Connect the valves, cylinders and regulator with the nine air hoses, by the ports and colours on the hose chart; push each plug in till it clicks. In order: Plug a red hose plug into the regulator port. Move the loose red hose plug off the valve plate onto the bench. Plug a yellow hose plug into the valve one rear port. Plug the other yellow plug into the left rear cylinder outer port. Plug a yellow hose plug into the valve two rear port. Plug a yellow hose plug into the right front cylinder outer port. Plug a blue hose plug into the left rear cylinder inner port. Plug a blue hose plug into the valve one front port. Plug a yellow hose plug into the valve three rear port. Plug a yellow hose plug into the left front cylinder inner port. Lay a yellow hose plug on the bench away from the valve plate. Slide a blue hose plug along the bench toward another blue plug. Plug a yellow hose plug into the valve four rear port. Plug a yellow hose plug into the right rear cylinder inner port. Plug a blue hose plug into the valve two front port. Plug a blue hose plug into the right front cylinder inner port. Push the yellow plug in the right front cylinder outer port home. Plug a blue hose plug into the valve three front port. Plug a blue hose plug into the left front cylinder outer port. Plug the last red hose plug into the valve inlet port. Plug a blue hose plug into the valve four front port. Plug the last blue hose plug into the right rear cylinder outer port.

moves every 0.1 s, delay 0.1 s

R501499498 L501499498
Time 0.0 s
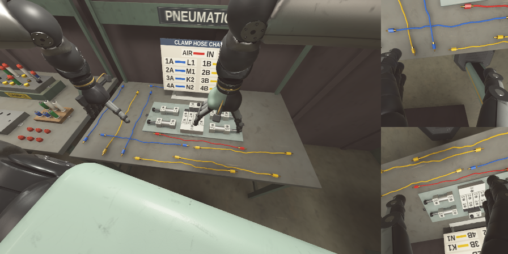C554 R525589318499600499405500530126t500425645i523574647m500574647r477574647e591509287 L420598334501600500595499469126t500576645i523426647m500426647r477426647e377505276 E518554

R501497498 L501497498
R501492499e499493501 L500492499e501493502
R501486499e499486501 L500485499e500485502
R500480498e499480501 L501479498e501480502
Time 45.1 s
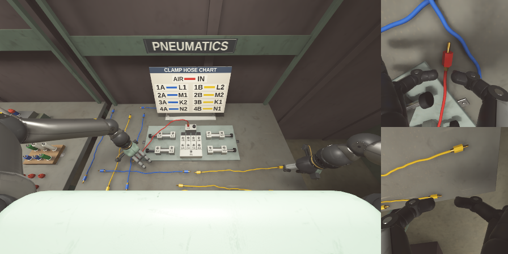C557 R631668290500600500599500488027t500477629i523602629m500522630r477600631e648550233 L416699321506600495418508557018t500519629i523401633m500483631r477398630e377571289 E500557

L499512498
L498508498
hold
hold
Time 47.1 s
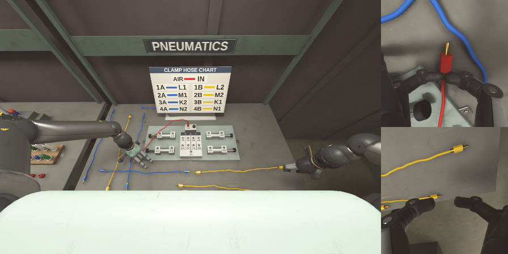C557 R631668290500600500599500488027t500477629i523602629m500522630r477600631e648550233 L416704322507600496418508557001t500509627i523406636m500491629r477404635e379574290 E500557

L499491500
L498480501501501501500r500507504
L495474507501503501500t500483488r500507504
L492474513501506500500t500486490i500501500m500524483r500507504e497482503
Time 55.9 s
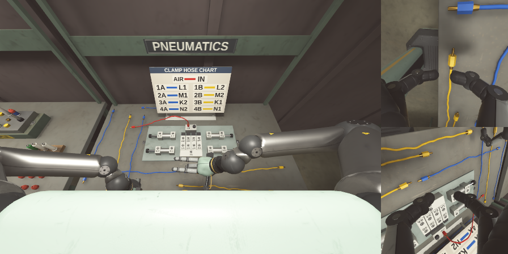C557 R502654287443582509420442515030t500475645i523603629m500523647r477603629e620581293 L433689265500600493500507600016t500518629i523398629m500484631r477399631e369575272 E500557

R457495498482524509500
R457495498482524509500
R458495499482524510500
R458494498481524510500 L501499499
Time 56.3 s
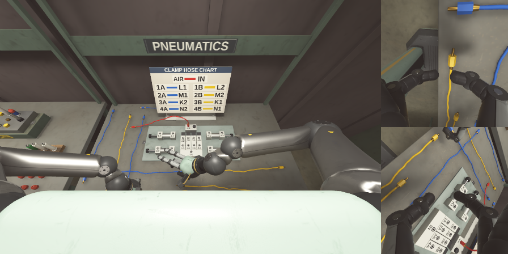C557 R483652286436576510441443557030t500475645i523603629m500523647r477603629e606590299 L433688265500600493500507600016t500518629i523398629m500484631r477399631e369575272 E500557

R457494498480523510500e468522502
R457495499480522510500e468522500
R461496499481521509500e472523496
R477497498489513506500e484515495
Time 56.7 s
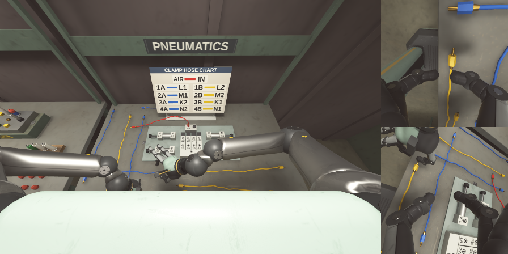C557 R464650286430570511473460587030t500475645i523603629m500523647r477603629e592601300 L433688265501600493500507600016t500518629i523398629m500484631r477399631e369575272 E500557

R493497498
R501499499500500501500
R502499499
hold
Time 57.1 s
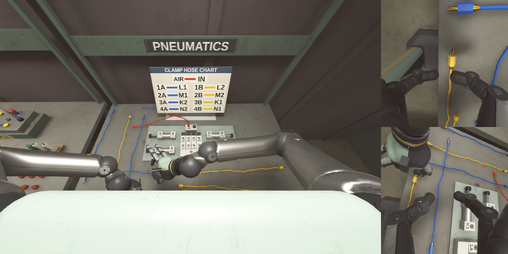C557 R460650286428568512481465592030t500475645i523603629m500523647r477603629e588605299 L433688265501600493500507600016t500518629i523398629m500484631r477399631e369575272 E500557

hold
hold
R502500499 L501500499
L502500500
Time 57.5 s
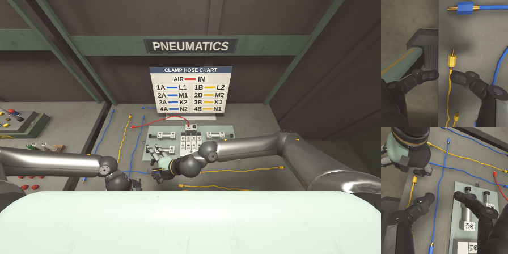C557 R460650286428568512481465592030t500475645i523603629m500523647r477603629e588605299 L433689265501600493500507600016t500518629i523398629m500484631r477399631e369575272 E500557

hold
hold
hold
L493517503500499500500
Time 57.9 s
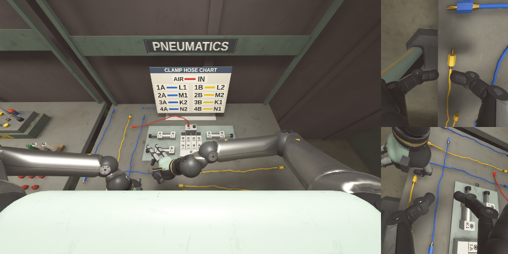C557 R460650286428568512481465592030t500475645i523603629m500523647r477603629e588605299 L433689265501600493500507600016t500518629i523398629m500484631r477399631e369576272 E500557

L487534507500497500500
L489531505
L495518502
L499513500
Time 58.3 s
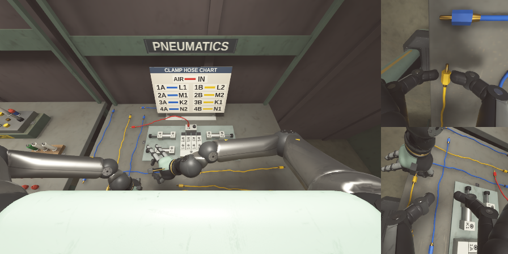C557 R460650286428568512481465592030t500475645i523603629m500523647r477603629e588605299 L429700268501600493497507600016t500518629i523398629m500484631r477399631e370579271 E500557

L501512499
L501507499
hold
hold
